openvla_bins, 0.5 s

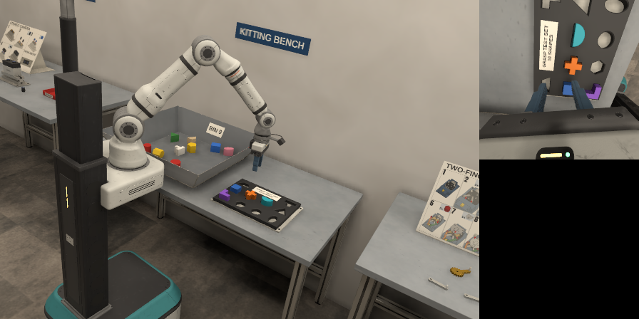R 76 28 1754, -14 89 44, -35 37 -86, 44. Base. Camera 945, 13 -89 -44

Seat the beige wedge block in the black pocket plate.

78 79 190 133 92 110 101 128 128 128
